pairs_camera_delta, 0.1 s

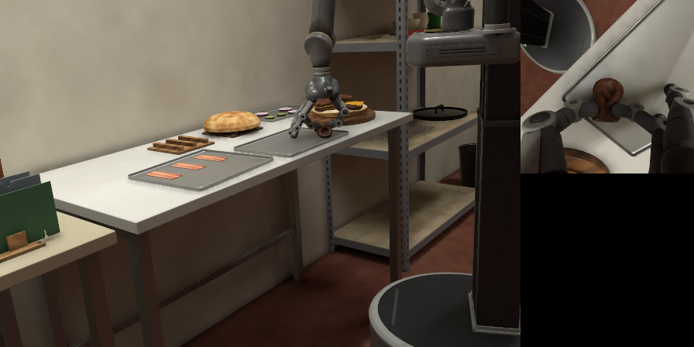R 208 -146 1803, 7 96 27, -99 9 -7, 19, tips 0 -25 155, 30 102 173, 0 17 156, -30 100 174. Base. Camera 1252, -8 -96 -28

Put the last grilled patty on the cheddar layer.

position x=+1 y=+4 z=+2 rotation rx=-0.1 ry=-0.3 rz=+1.1 grip=-19 thumb thumb_x=+0 thumb_y=+5 thumb_z=-1 index index_x=+0 index_y=-3 index_z=+2 middle middle_x=+0 middle_y=-5 middle_z=-1 ring ring_x=+0 ring_y=-4 ring_z=+1 | base forward=+0 left=+0 turn_left=+0.0
